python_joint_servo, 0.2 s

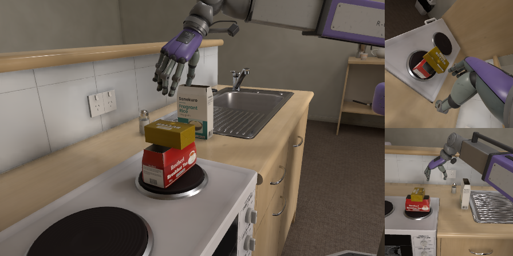R joints 17 100 144 22 -72 -69, 736 -138 207, 14 -25 -96, 71 70 -9, 80, tips 15 0 122, 22 95 122, 4 95 123, -12 96 119, -28 95 102. Torso joints 707. Camera 885 523 332, -25 -91 -33, -96 27 -3
arm.servo_j([0.289, 1.743, 0.144, 0.392, -1.262, -1.206])
arm.gripper.move(0.080)
arm.move_thumb(0.015, 0.000, 0.122)
arm.move_index(0.022, 0.095, 0.122)
arm.move_middle(0.004, 0.095, 0.123)
arm.move_ring(-0.012, 0.096, 0.119)
arm.move_little(-0.028, 0.095, 0.102)
torso.move(0.707)

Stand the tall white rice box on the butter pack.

arm.servo_j([0.378, 1.748, 0.139, 0.439, -1.309, -1.272])
arm.move_middle(0.004, 0.096, 0.123)
